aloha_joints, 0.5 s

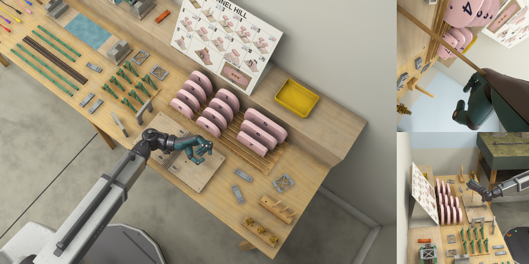R joints -13 72 110 -98 -75 24, 683 -87 154, -13 -99 0, 99 -12 10, 6, tips 18 30 104, 18 66 105, 6 36 87, -8 31 78, -18 32 70. Torso joints 693. Base. Camera 381 -296 1386, 27 23 -93, 66 -76 0
[-0.225, 1.265, 0.110, -1.719, -1.311, 0.417, 0.07, 0.018, 0.030, 0.104, 0.018, 0.066, 0.105, 0.006, 0.036, 0.087, -0.008, 0.031, 0.078, -0.018, 0.032, 0.070, 0.693, 0.000, 0.000, 0.000]

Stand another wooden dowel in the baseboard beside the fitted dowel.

[-0.036, 1.296, 0.062, -1.773, -1.042, 0.346, 0.07, 0.018, 0.029, 0.104, 0.018, 0.066, 0.105, 0.006, 0.036, 0.087, -0.008, 0.031, 0.077, -0.018, 0.033, 0.071, 0.693, 0.000, 0.000, 0.000]
